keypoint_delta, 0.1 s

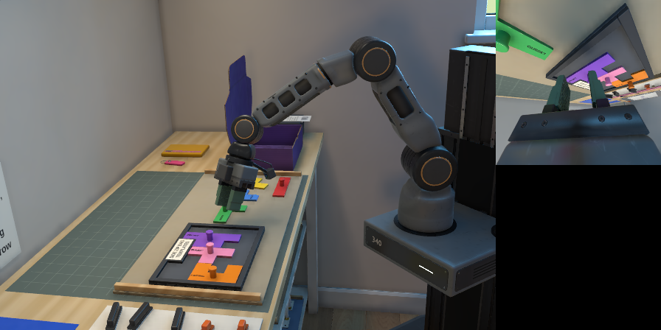R -80 549 1212, -31 91 -28, 67 0 -75, 33. Base. Camera 1451, -2 35 94, 100 6 0

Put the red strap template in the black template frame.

R522498520497500520483500509 B500500500
